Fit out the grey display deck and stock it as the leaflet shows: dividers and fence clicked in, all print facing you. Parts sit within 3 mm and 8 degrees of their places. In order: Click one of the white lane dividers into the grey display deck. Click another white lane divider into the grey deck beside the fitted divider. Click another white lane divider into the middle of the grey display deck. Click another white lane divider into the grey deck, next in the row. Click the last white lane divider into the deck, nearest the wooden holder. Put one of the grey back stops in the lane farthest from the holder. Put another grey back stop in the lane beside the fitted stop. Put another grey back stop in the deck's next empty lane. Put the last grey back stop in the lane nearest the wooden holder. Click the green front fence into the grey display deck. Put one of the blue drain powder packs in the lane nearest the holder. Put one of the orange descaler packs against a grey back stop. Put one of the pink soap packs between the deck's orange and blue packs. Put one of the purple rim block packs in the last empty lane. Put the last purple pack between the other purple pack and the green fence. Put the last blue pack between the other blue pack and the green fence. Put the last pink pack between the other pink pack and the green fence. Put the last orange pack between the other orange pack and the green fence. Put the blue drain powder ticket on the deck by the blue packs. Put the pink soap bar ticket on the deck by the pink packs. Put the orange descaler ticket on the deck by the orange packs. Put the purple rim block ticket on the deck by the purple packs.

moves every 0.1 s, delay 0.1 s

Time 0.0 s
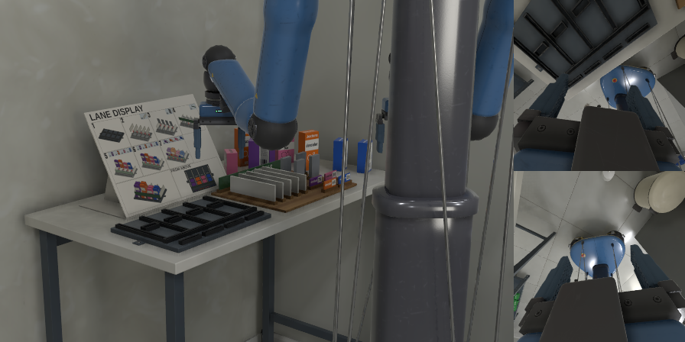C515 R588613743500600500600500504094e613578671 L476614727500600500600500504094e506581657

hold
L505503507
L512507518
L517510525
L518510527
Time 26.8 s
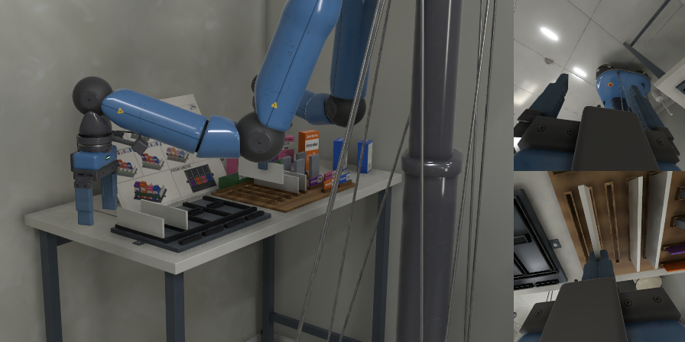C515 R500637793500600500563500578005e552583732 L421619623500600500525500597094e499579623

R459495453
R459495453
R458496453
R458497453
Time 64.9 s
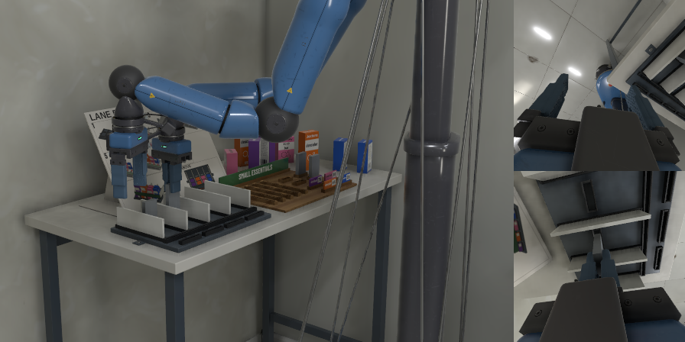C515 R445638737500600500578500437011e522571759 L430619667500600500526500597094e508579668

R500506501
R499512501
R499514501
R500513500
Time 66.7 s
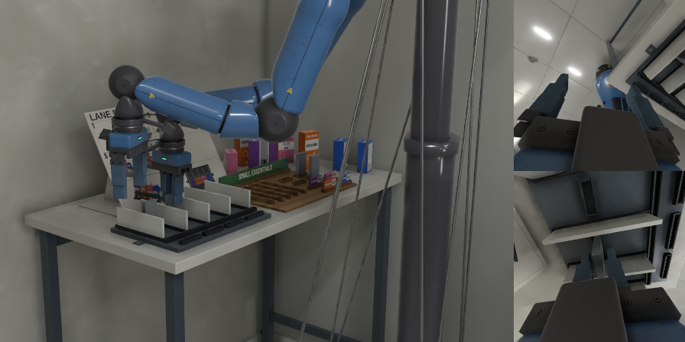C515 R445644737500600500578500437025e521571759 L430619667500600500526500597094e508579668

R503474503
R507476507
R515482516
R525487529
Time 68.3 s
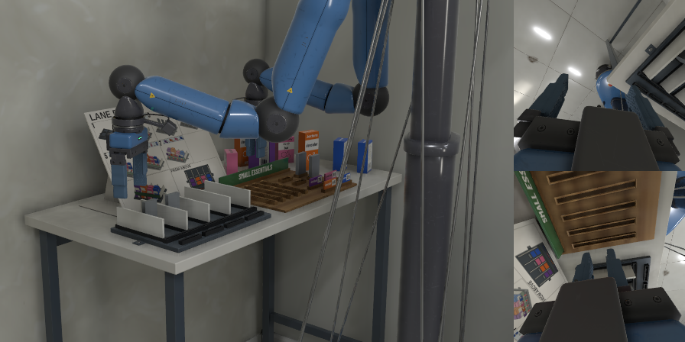C515 R500630800499600500578500437025e572583770 L430619668500600500526500597094e508579668

R543501548
R543501548
R543501548
R543502548
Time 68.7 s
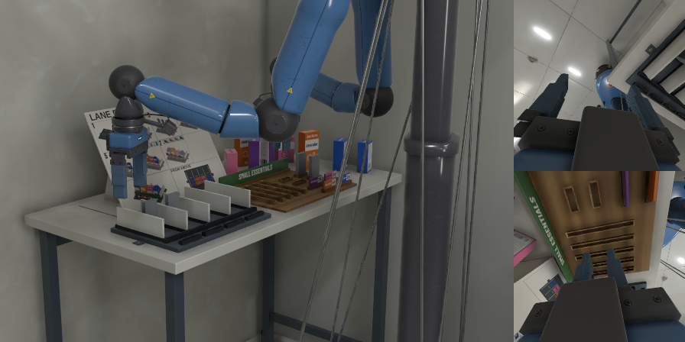C515 R518630821499600499578500437025e574583764 L430619667500600500526500597094e508579668

R543504548
R542505547
R536508540
R526512530
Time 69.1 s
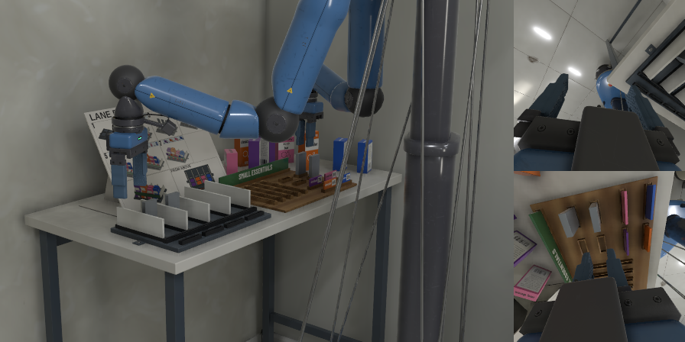C515 R538632843499600500578501437025e567584769 L430619667500600500526500597094e508579668

R516513518
R508511508
R503507503
hold
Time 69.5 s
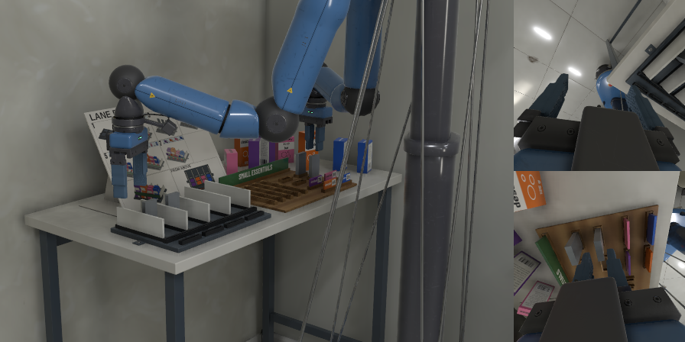C515 R542637848500600500578500437025e566584772 L430619668500600500526500597094e508579668

hold
hold
R500513500
R500524500
R500521500
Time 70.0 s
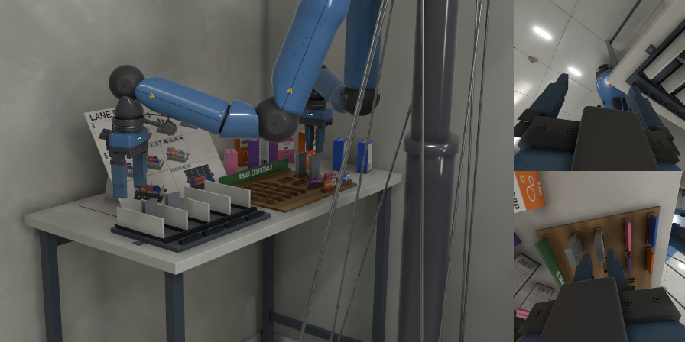C515 R542641848500600500578500437025e566584771 L430619667500600500526500597094e508579668

R500512500500500500481
R500505500
R500501500
hold
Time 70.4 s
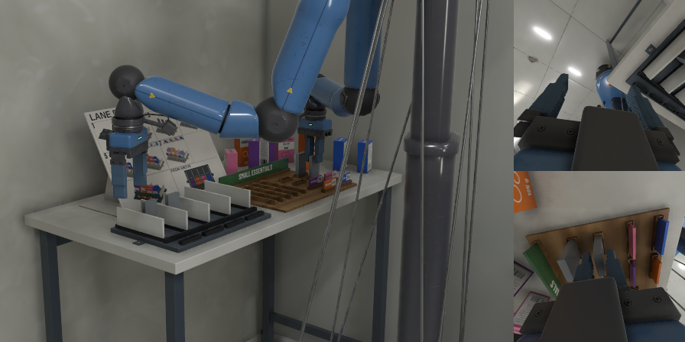C515 R542646848500600500578500437012e566584772 L430619667500600500526500597094e508579668

hold
hold
R500498500
R500489500
R499480499
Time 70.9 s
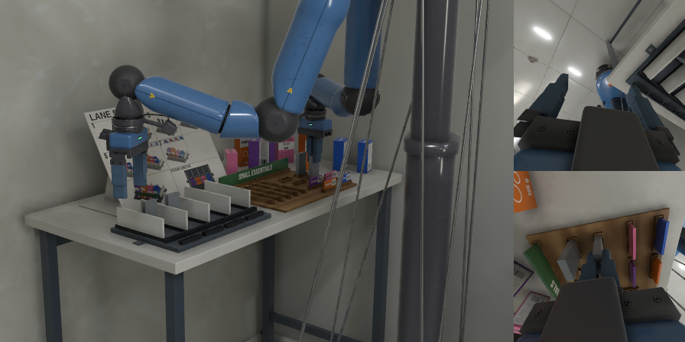C515 R542646848500600500578500437011e566584772 L430619667500600500526500597094e508579668

R496476495
R491476489
R480477477500500501500
R470479466
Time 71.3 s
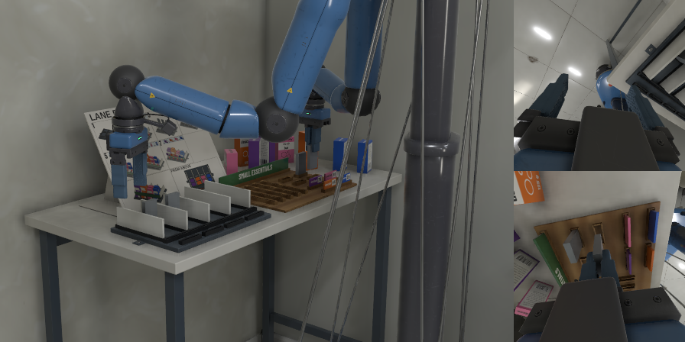C515 R540636846500600501578500437011e566584770 L430619668500600500526500597094e508579668

R465481460500500502500
R462483456500500503500
R460484455
R460485455500500503500
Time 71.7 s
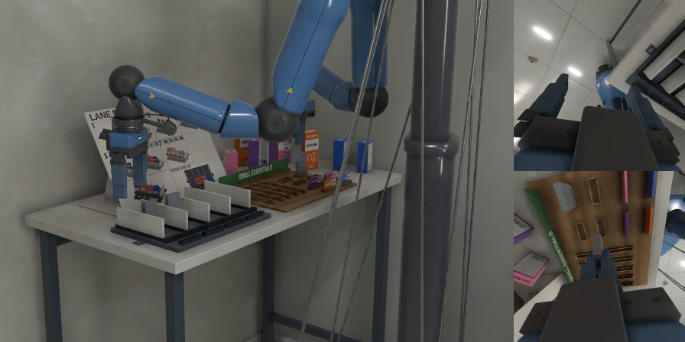C515 R525627829498600502578503437011e572583763 L430619667500600500526500597094e508579668

R460486455
R460486454499499503500
R459487454500499503500
R459488454500499503500
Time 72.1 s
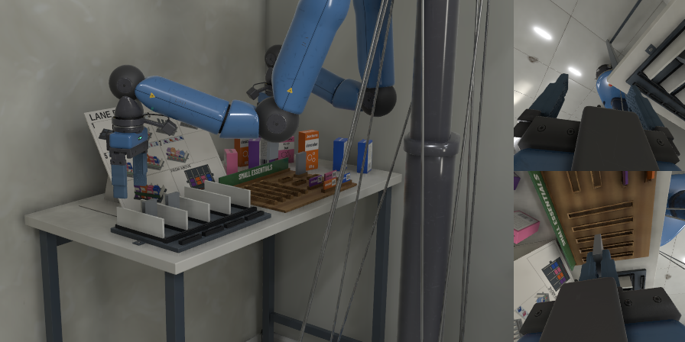C515 R506620806494600503578506438011e576583767 L430619668500600500526500597094e508579668

R459488454
R458489454500499502500
R458492454500498501500
R458494454
